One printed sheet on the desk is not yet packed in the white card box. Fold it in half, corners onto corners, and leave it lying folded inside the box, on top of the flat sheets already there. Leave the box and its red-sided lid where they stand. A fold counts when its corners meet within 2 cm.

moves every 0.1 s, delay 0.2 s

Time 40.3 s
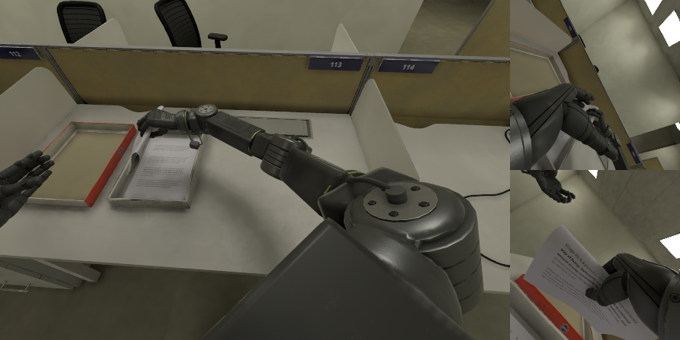C552 R416613376423563503437424486000t513533604i517544605m504546605r490541602l477543592e517591331 L398578315577484562559478422081t513510603i518411604m503411605r489410602l476412586e416615213

R501524499e497524500 L500524499e499525502
R501524499e497524500 L500524499e499525502
R501524499e497524500 L500524499e500525501
R501523499e497524500 L501524499e500524501
R500522498e498523500 L501522499e499524501
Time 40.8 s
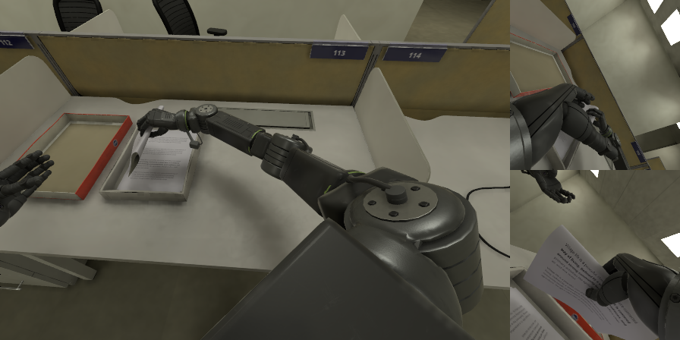C552 R416613376423563503437424486000t513533604i517544605m504546605r490541602l477543592e517591331 L398578315577484562559478422081t513510603i518411604m503411605r489410602l476412586e416615213

R500518498e500523501 L501518499e498523502
R501512499e500517501 L501512499e497517502
R501505499e499508501
hold
hold
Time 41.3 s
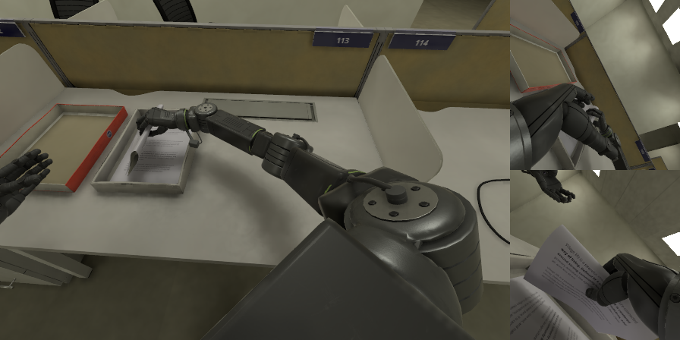C552 R416611376423563503437424486000t513533604i517544605m504546605r490541602l477543592e518590331 L398577315577484562559478422081t513510603i518411604m503411605r489410602l476412586e415615214

hold
L500500499
hold
R501500499
R500503499
R501507499
R502512499
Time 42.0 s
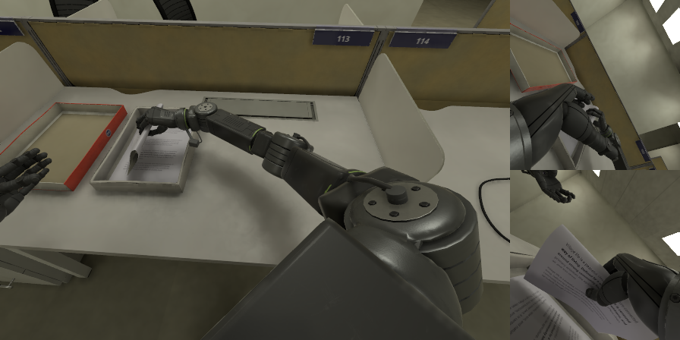C552 R416611376423563503437424486000t513533604i517544605m504546605r490541602l477543592e518590331 L398577315577484562559478422081t513510603i518411604m503411605r489410602l476412586e415615214

R504516499500500498500
R506520499500500496500
R507522499500500493500
R508522499500500491500
R508520499500500490500
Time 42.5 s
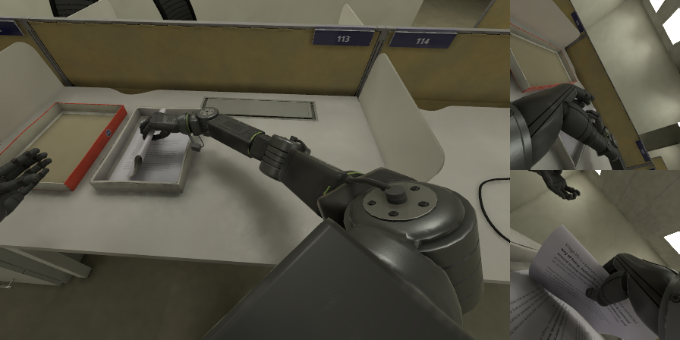C552 R417617377424565502436425486000t513533604i517544605m504546605r490541602l477543592e516591330 L398577315577484562559478422081t513510603i518411604m503411605r489410602l476412586e415615214

R507518499500500491500
R505514499500500492500
R503510499500500494500
R502506498
hold
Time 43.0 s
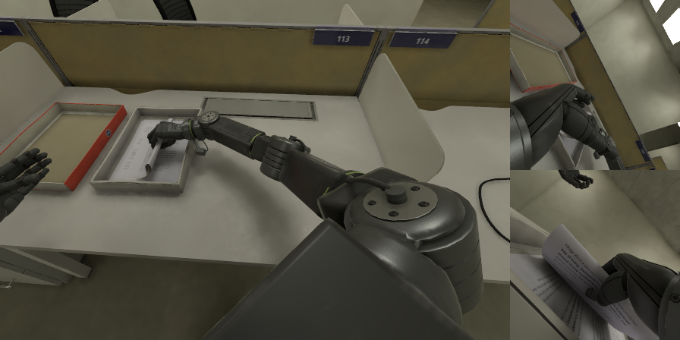C552 R419626377433574502426434487000t513533604i517544605m504546605r490541602l477543592e516591330 L398577315577484562559478422081t513510603i518411604m503411605r489410602l476412586e415615214

hold
R501500499
hold
R501499499
hold
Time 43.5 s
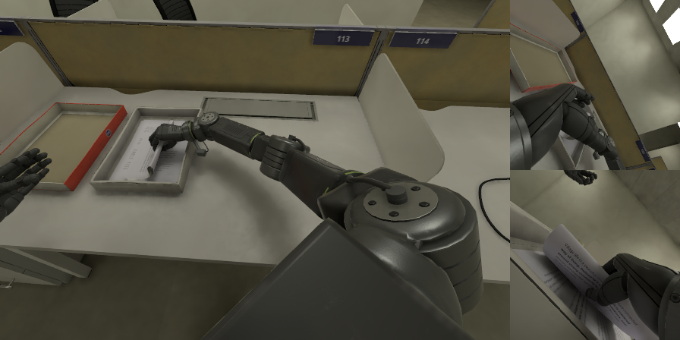C552 R420628376435576502424436487000t513533604i517544605m504546605r490541602l477543592e516591330 L398577315577484562559478422081t513510603i518411604m503411605r489410602l476412586e415615214

hold
R500498499t500502500i500499500m500501500r500501500l500501500
R499498498t499492501i500509501m500510501r499510502l498510502
R498496498t499478502i500523502m500523502r499526502l498525502
R499495498t499471500i500527500m500526500r499533500l500531499
R502494498i500522499m500518499r501525498l501521498
R507493498t500487499i500513499m500511499l501510498
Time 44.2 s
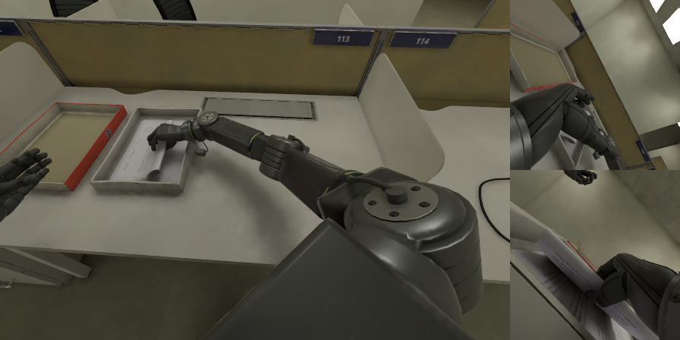C552 R419628376435576502424436487015t513526605i518552606m504555606r489551604l474553594e516591330 L398577315577484562559478422081t513510603i518411604m503411605r489410602l476412586e415615214

R513493498i500506499r501505499l501507498
R518492499m500503500
R522492499499501499500t500499500e526498507
R522490499499501498500e528495508
R521488499498503496500l500501500
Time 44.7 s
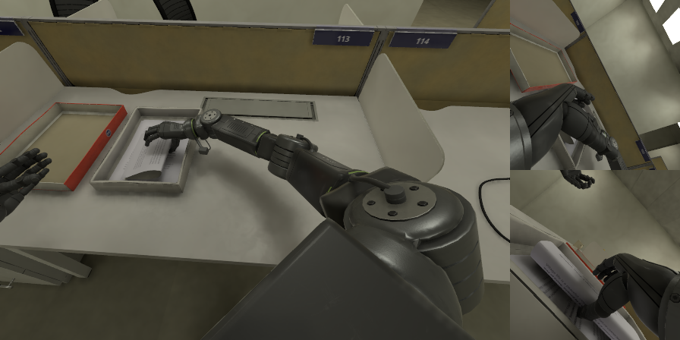C552 R423625376435576502424436487060t512503605i518575605m503576606r490576602l476576591e522591332 L398577315577484562559478422081t513510603i518411604m503411605r489410602l476412586e415615214

R518485499496505494500
R514482499494507491500
R511481499494507490500
R508483499495506491500
R505488499496505493500
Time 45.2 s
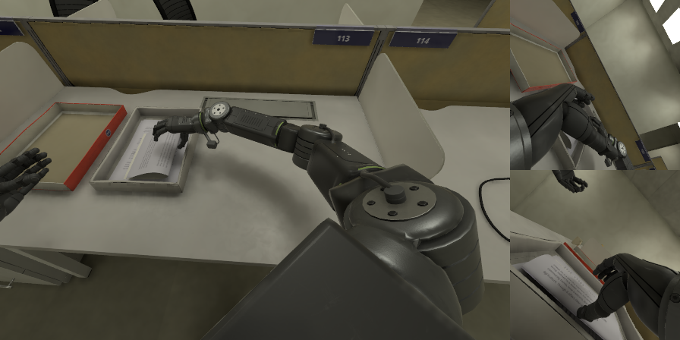C552 R431620376442581503419442494061t512502605i518576605m503576605r490577602l477577591e535586336 L398576315577484562559478422081t513510603i518411604m503411605r489410602l476412586e415615214

R503493498
hold
hold
hold
Rt508505500i500494500m500494500r500493500l500506498
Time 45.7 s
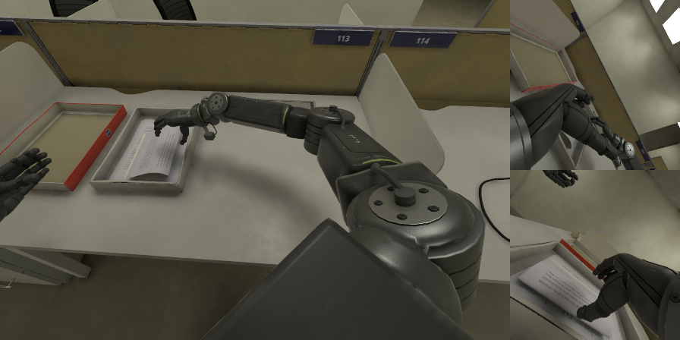C552 R434616376450586502414450503061t512502605i518576605m503576605r490577602l477577591e539579339 L398576315577484562559478422081t513510603i518411604m503411605r489410602l476412586e415615214

R500499499t518518499i500486500m500488500r499485500l500509496
Rt517525500i500487501m500488501l499509496
Rt514533493i500489501m500489501r500487500l498510495
Rt508536485i500491500m500489500r501491500
Rt504535481m500491499
Rt502526483m500494499
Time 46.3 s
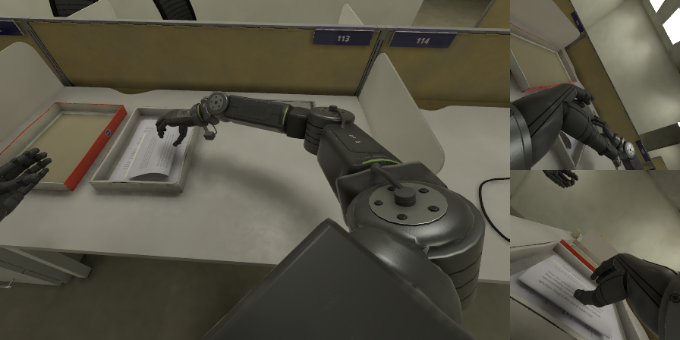C552 R434616376450586501414450503025t530525604i518562606m503564606r489562602l476587587e539579339 L398576315577484562559478422081t513510603i518411604m503411605r489410602l476412586e415615214

Rl500502499
Rt501506495
Rt501502498
Rt501501499
Rt504500498
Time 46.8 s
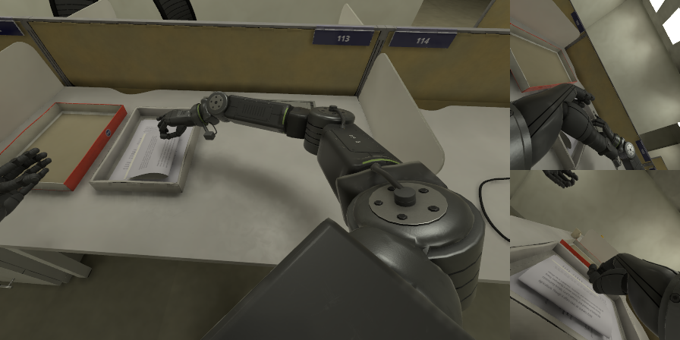C552 R434616376450586502414450503000t535562583i518556605m504555605r490556602l475590584e539579339 L398576315577484562559478422081t513510603i518411604m503411605r489410602l476412586e415615214

Rt511502493
R500500499t514503490
R500503498500502498500t513504489
R499508497500504496500t510505489
R498515495500507494500t508505489
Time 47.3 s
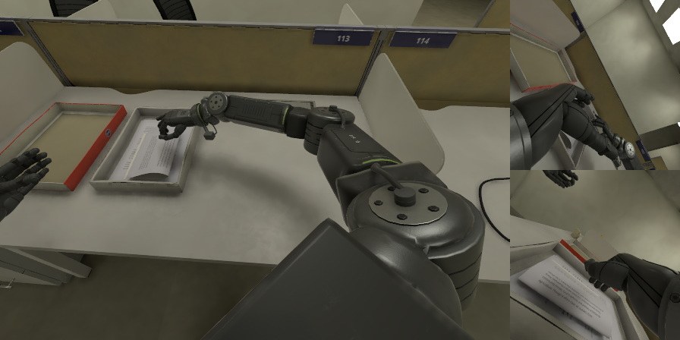C552 R434616376450586502414450503000t546564577i518556605m504555605r490556602l475591584e539579339 L398576315577484562559478422081t513510603i518411604m503411605r489410602l476412586e415615214

R497521494499508493500t505505490
R497524495499507494500t503504492
R498526497500505495500t502503494e490499500
R500526498
R501525498
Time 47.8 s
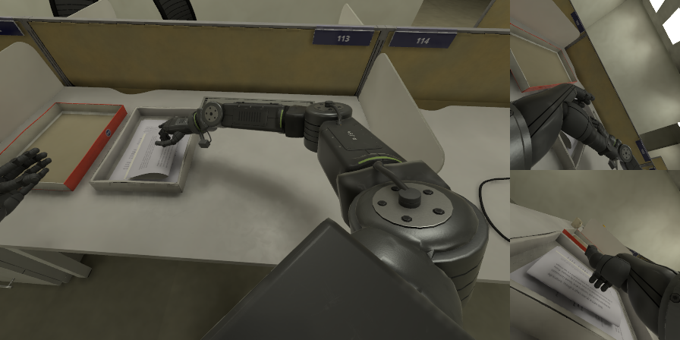C552 R433623375457590505410457511000t557572561i518556605m504555605r490556602l475591584e538576340 L398576315577484562559478422081t513510603i518411604m503411605r489410602l476412586e415615214

R501521498
R500514499
R500501499
R501489500
R501479505
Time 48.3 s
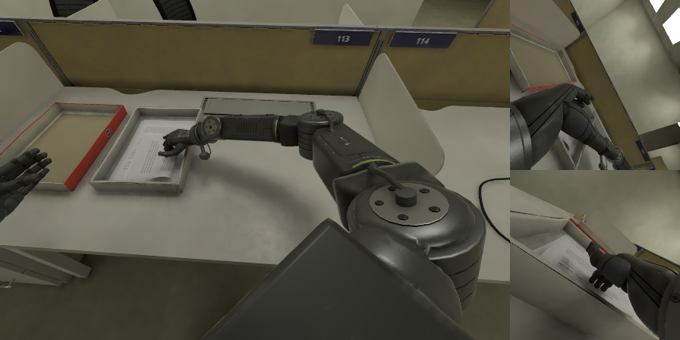C552 R433634374460591506410459513000t559573558i518556605m504555605r490556602l475591584e535581338 L398577315577484562559478422081t513510603i518411604m503411605r489410602l476412586e415615214

R501475514
R500481528
R500491539
R501504536
R501514525
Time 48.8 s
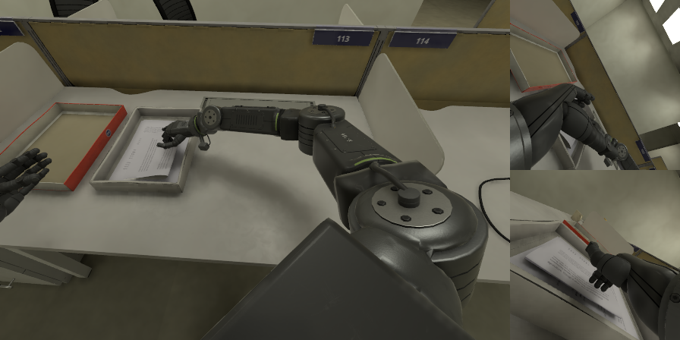C552 R433627379460591506410459513000t559573558i518556605m504555605r490556602l475591584e534578340 L398576315577484562559478422081t513510603i518411604m503411605r489410602l476412586e415615214

R501520512
R501520504
R501515500
R500506499
R500492498
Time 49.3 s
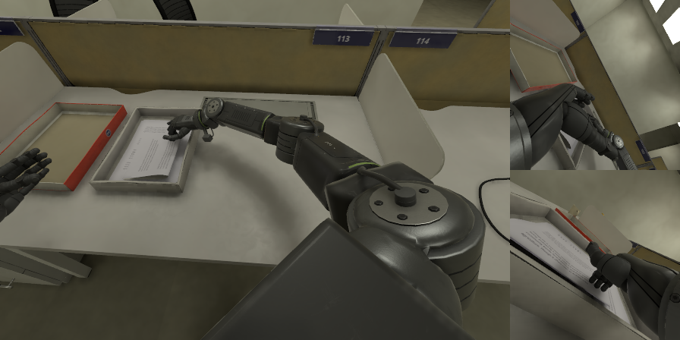C552 R433632390460591505410459513000t559573558i518556605m504555605r490556602l475591584e523583336 L398577315577484562559478422081t513510603i518411604m503411605r489410602l476412586e415615213

R501481494e512489508
R501478482
R502483467
R502490453
R503495446
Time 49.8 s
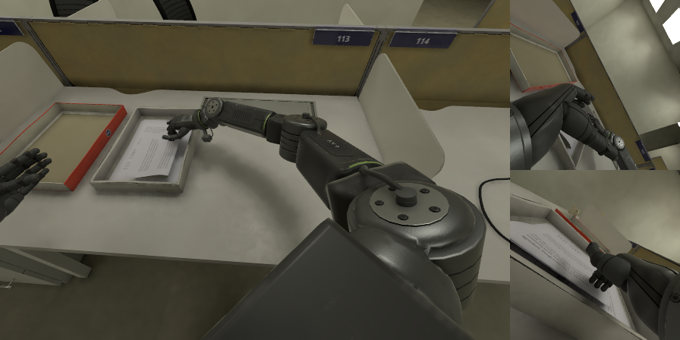C552 R433630388460591506410459513000t559573558i518556605m504555605r490556602l475591584e527581338 L398577315577484562559478422081t513510603i518411604m503411605r489410602l476412586e415615213

R502498451e519475508
R502499460e509473508
R501499467e501476507
R500500468499499500500e509505498
R501505474e511526492
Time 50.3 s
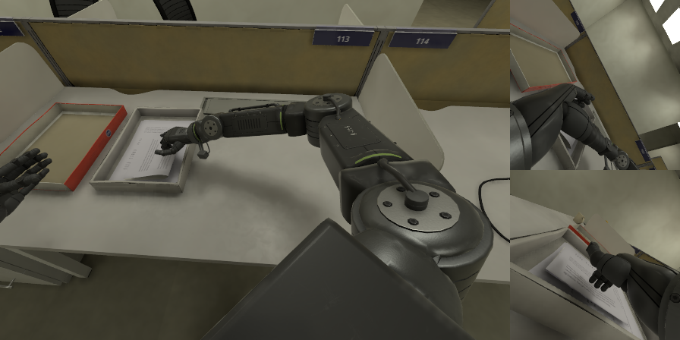C552 R434628369460591507410459514000t559573558i518556605m504555605r490556602l475591584e538572342 L398577315577484562559478422081t513510603i518411604m503411605r489410602l476412586e415615214

R503512481e511532489
R502517488e503522492
R500518493e496512496
R500512497e496505498
R500502498e498501500
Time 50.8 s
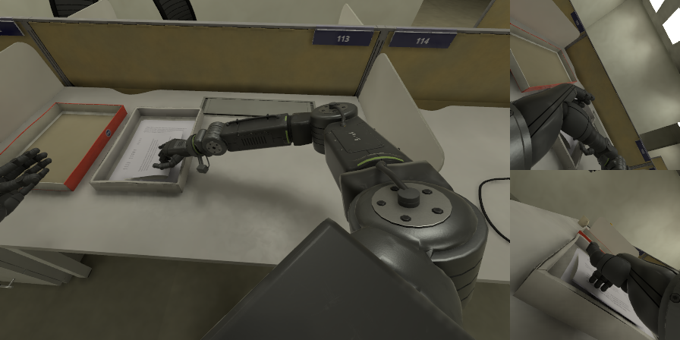C552 R434631359460591506410459513000t559573558i518556605m504555605r490556602l475591584e542578339 L398576315577484562559478422081t513510603i518411604m503411605r489410602l476412586e415615214

R501488498e502497501
R501476499e505491503
R501471499
R500474499
R500483498
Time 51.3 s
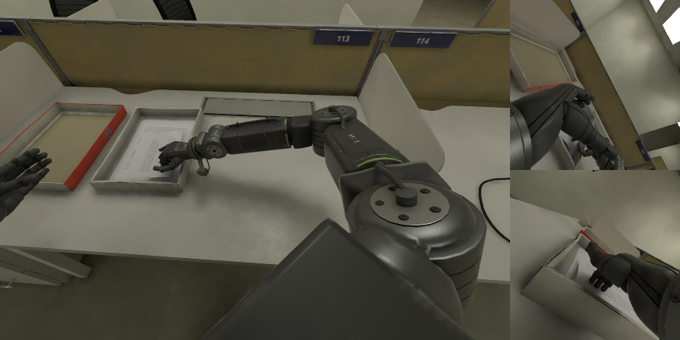C552 R434631359460591506410459513000t559573558i518556605m504555605r490556602l475591584e542578339 L398577315577484562559478422081t513510603i518411604m503411605r489410602l476412586e415615214

hold
hold
hold
hold
R500494499t504491509i500504500m500505500r500505500l503474508
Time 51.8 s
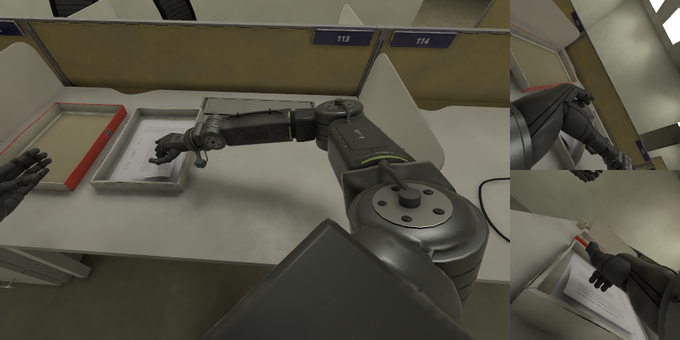C552 R434624359460591506410459513000t559573558i518556605m504555605r490556602l475591584e544575340 L398577315577484562559478422081t513510603i518411604m503411605r489410602l476412586e415615214

R501487498t503477523i500510500m500511500r500510500l502482507
R505475498501501503500t492461536i500515500m500515500r500511500l501490504
R511465497501500505500t468448538i500517500m500517500r500514500l500503500
R520457496501500510500t453445527i500518500m500518500r500516500l500508499
R526452495501500513500t462454512i500515500m500519500r500521500l500509497
R530453494502500515500t476467499i500518496m500519497r500518498l501511495
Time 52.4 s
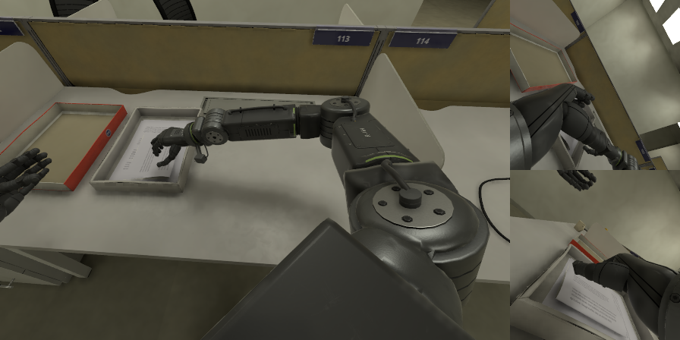C552 R436616359457590507411457513020t554538593i518570606m503569606r490568603l477576591e547573340 L398577315577484562559478422081t513510603i518411604m503411605r489410602l476412586e415615214

R530458494502500515500t492479494i500513495m500514496r500516496l500513492
R524468494502499513500t495488495i500508496
R517478495501499509500i500505497
R509487497
R503494497500500502500l500502499
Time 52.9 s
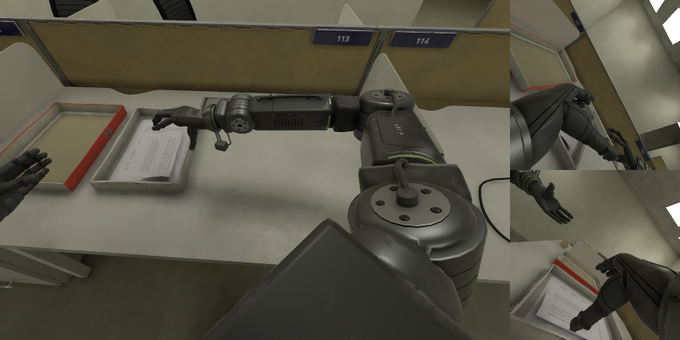C552 R447597357440579509422439512081t514486601i518591603m503594602r490594600l477590584e564567337 L397576315577484562559478422081t513510603i518411604m503411605r489410602l476412586e415615214

hold
Rl499502498
hold
hold
hold
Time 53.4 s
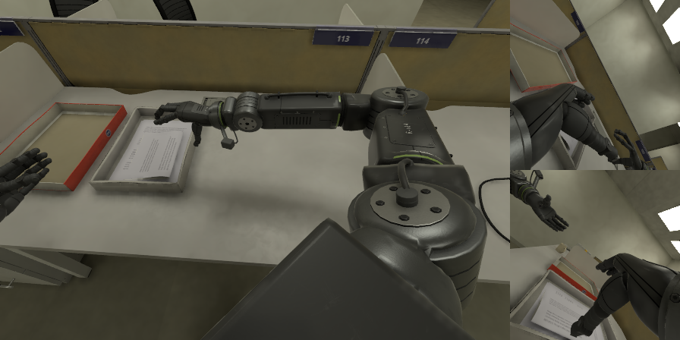C552 R449594357436576509424436511081t512484600i517591603m503595602r490595599l477592583e567566336 L398577315577484562559478422081t513510603i518411604m503411605r489410602l476412586e415615214

hold
Ri500503498
Ri500503498
Ri500503498
hold
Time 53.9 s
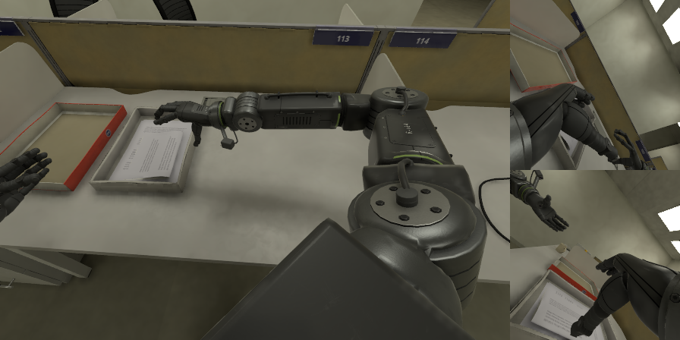C552 R449594357436576509424436511081t512484600i517592603m503595602r490595599l476593582e567566336 L398577315577484562559478422081t513510603i518411604m503411605r489410602l476412586e415615214

Ri500504498
hold
hold
hold
hold
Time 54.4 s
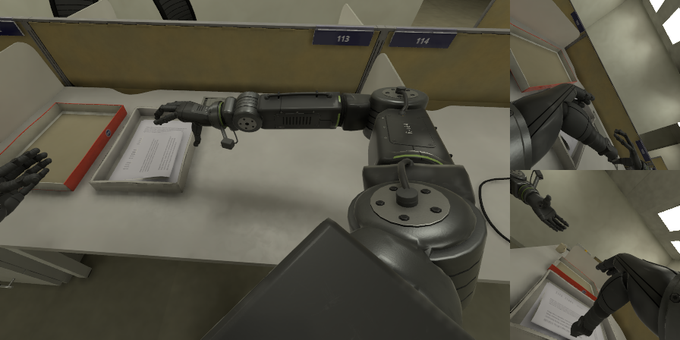C552 R449594357436576509424436511081t512484600i517591603m503595602r490595599l476593582e567566336 L398577315577484562559478422081t513510603i518411604m503411605r489410602l476412586e415615214

done
